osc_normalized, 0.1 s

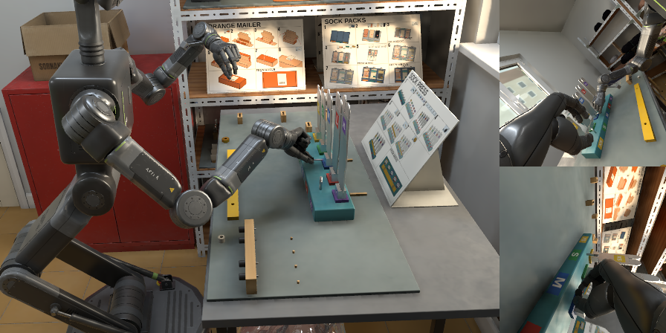R 617 -26 76, 74 -3 -67, 5 100 1, 3, tips 16 33 124, 16 59 125, 7 44 65, -9 41 58, -20 38 54. L 404 311 251, 32 -51 -80, -27 76 -59, 27, tips 15 -26 125, 24 -68 125, 6 -68 126, -10 -40 66, -21 -39 60. Base. Camera 332 -1367 807, 7 87 -48, 99 -10 -4

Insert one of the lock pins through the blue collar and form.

[0.015, -0.004, -0.003, 0.000, 0.000, 0.000, 1.00, 0.000, 0.000, 0.000, 0.000, 0.000, 0.000, 0.000, 0.000, 0.000, 0.000, 0.000, 0.000, 0.000, 0.000, 0.000, 0.000, 0.000, 0.000, 0.000, 0.000, 0.000, 0.43, 0.000, 0.000, 0.000, 0.000, 0.000, 0.000, 0.000, 0.000, 0.000, 0.000, 0.000, 0.000, 0.000, 0.000, 0.000, 0.000, 0.000, 0.000]
